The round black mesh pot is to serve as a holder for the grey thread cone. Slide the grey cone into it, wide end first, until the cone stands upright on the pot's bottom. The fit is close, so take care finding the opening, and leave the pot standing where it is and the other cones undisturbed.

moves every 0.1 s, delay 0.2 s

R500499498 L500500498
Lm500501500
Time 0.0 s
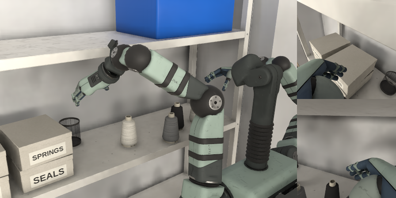C519 R570591566431564467441478578081t513490603i518589604m503590605r489590602e663612545 L456573480489569572592479534081t513510603i518411604m503411605r489410602e540569449

Li498500500m500516499r500509501
Li496500500m500537488r500536496
Li496500500m501547468r502554473
Li497500500m502535463r502544457
Lm501515473r502520462
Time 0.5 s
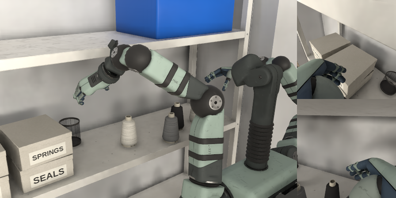C519 R570591566431564467442478578081t513490603i518589604m503590605r489590602e663612545 L456573480489569572592479534073t513510603i515411604m503439599r489435601e540569449

hold
Lm500501494r500501494
Lr500499496
L499501499501502500500t500497501i500503501
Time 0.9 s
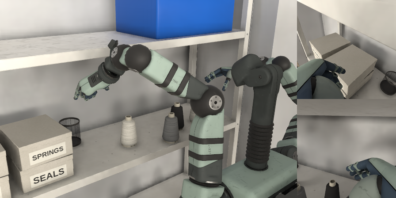C519 R570591566431564467442478578081t513490603i518589604m503590605r489590602e663612545 L456573480489569572592479534061t513511603i513411604m505463566r491467559e540569449

L499504501503506500500t500493501i500507501
L499507503504510500500t500490501i500509501
L499509504505513500500t500492500
L499511505506516500500i500506500e488499496
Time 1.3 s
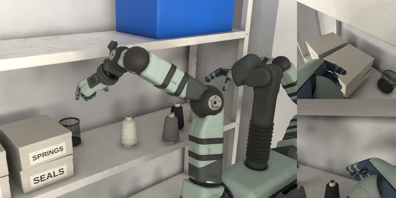C519 R570591566431564467442478578081t513490603i518589604m503590605r489590602e663612545 L456574481492567573593479530056t513508604i513415605m505464563r491466556e540569448

L499512506507517500500t500495500
L498513507507518500500t500488501i500513501m500500499r500500499
L499513508506518501500t500498500i500501500
L499513507507518501500t500501500
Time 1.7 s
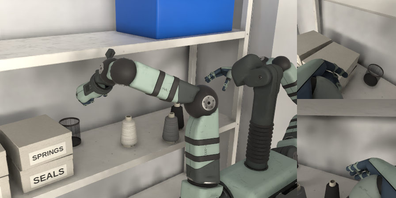C519 R570591566431564467442478578081t513490603i518589604m503590605r489590602e663612545 L456579485511560579597478504041t513498604i513424605m505464563r491466556e535568446

L499512508507518500500
L498512508507518500500r500500501
L498513508507518500500
L499513508507518500500
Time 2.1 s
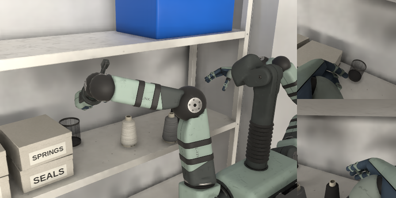C519 R570591566431564467442478578081t513490603i518589604m503590605r489590602e663612545 L456584489531553579595480476040t513496605i513425605m505464562r491466555e527568441

L500512508506518500500e469505476
L500512508506518500500e467508477
L499511508506517501500e467511481
L499510507505514500500e470512486
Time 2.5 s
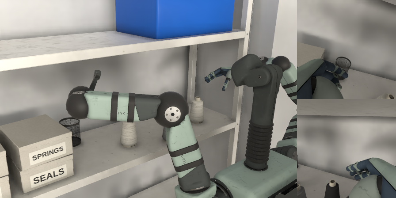C519 R570591566431564467442478578081t513490603i518589604m503590605r489590602e663612545 L457589493552546572585483450040t513497605i513425605m505464562r491466556e515569433

R500500499 L500508505504511500500e476511488
L501505503503507500500e484508492
hold
hold
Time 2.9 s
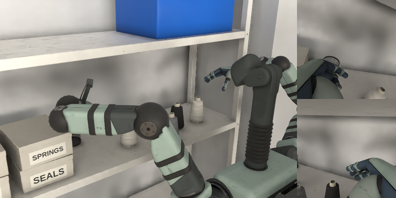C519 R569591566431564467442478578081t513490603i518589604m503590605r489590602e663612545 L456593496565541564574488433040t513497605i513425605m505464562r491466556e503573426

hold
hold
hold
hold
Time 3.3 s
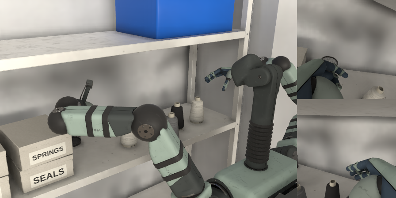C519 R570591566431564467442478578081t513490603i518589604m503590605r489590602e663612545 L457593496565541564573489433040t513497605i513425605m505464562r491466556e501574425

hold
L501499498
hold
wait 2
L501500501
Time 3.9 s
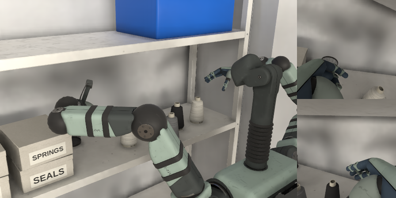C519 R570591566431564467442478578081t513490603i518589604m503590605r489590602e663612545 L457593496565541564573489433040t513497605i513425605m505464562r491466556e501574425

L500500505501500499500
L500500511502499499500e498502500
L500501516503498498500e498501499
L501501522504498498500e497501501
